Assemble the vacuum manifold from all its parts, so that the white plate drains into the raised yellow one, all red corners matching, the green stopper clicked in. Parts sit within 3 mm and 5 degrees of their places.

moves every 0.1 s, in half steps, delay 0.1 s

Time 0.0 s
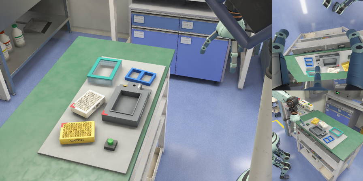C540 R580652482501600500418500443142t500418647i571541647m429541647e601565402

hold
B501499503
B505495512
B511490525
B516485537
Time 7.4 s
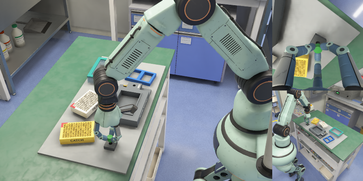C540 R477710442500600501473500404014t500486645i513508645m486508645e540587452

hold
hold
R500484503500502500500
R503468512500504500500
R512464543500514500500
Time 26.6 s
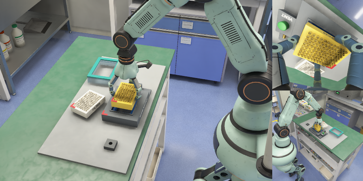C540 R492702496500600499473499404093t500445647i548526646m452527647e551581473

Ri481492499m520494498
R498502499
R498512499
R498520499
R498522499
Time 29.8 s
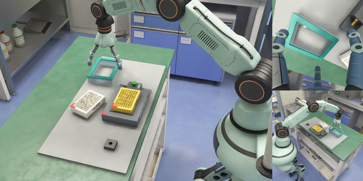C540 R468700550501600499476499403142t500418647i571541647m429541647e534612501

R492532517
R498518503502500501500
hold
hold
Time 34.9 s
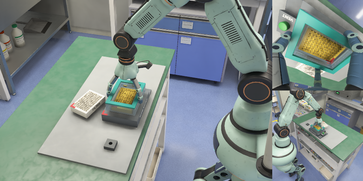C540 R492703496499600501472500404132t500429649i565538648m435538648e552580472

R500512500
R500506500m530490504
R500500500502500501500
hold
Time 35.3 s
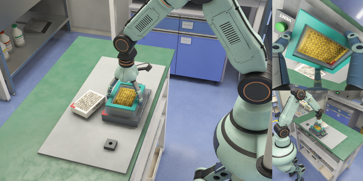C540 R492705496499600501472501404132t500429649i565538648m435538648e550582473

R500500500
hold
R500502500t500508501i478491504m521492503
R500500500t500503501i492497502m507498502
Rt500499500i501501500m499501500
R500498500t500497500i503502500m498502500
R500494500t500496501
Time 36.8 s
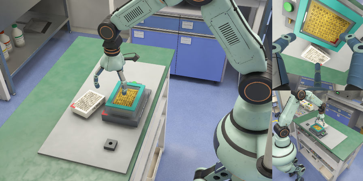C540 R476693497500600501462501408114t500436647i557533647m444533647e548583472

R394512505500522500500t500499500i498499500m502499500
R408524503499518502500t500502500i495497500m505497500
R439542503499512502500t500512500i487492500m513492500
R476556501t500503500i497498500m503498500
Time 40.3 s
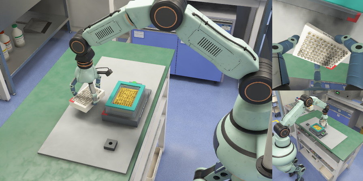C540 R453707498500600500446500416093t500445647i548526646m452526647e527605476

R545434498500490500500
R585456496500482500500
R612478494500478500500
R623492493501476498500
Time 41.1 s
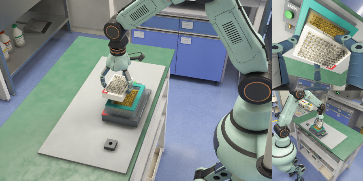C540 R487693496500600500469500405093t500445647i548526646m452526647e553579471

R514510501
R504504501
R500500500
hold
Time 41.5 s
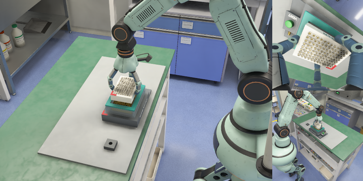C540 R492695496501600500472500404093t500445647i548527646m452527647e555578471

R498502499
R498510499
R497518500
R497520500
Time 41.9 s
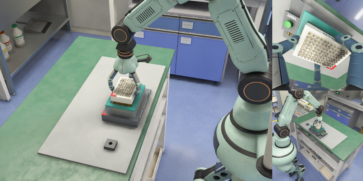C540 R492696496501600500472501404093t500445647i548527646m452527647e555578471

R500518500
R500514500
R500508500
hold
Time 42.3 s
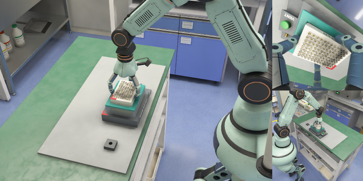C540 R492700496501600500472500404093t500445647i548527646m452527647e552580472

hold
Rt500507499i485495499m515495499
R500498500t500503500i495498500m505498500
R500496500t500499500i501500500m499500500
R500494500t500497500i503501500m497501500
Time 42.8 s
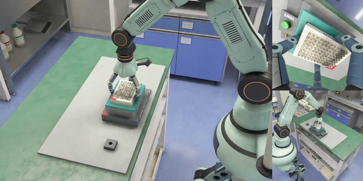C540 R492699496501600500472500404095t500444647i548527646m451527647e552580472

R500486500t500495500i504502500m496502500
R500472500t500493500i506505500m494504500
R503452500t500495500i504504500m496504500
R508434496t500498500i502502500
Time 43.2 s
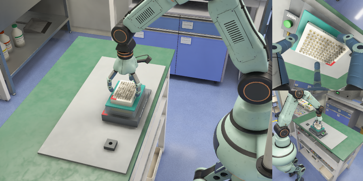C540 R492695496501600500472500404107t500438647i554530647m446530647e554579471

R526428490m500501500
R545430482
R559444478500500500500
R561462477
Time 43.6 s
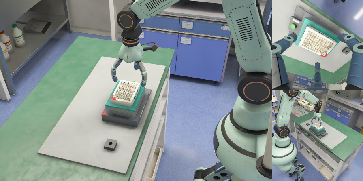C540 R499680493500600501472501404110t500437647i554531647m445531647e565572467

R549476483
R532486489
R514494496
hold
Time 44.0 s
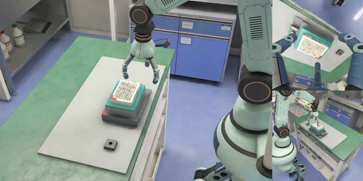C540 R508675490500600501472501404110t500437647i554531647m445531647e577568463

hold
hold
hold
hold
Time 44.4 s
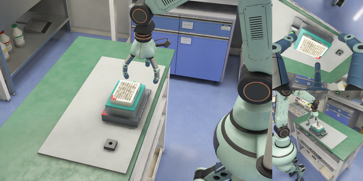C540 R508675490501600500472501404110t500437647i554531647m445531647e578568463

hold
hold
hold
hold
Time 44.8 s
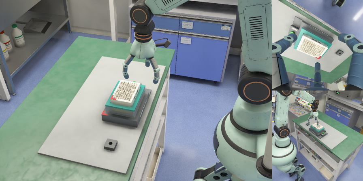C540 R508675490501600500472501404110t500437647i554531647m445531647e577568463

hold
hold
hold
hold
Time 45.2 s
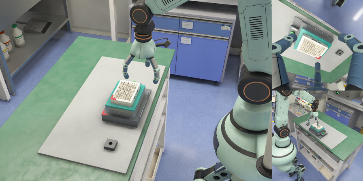C540 R508675490501600500472501404110t500437647i554531647m445531647e577568463

done
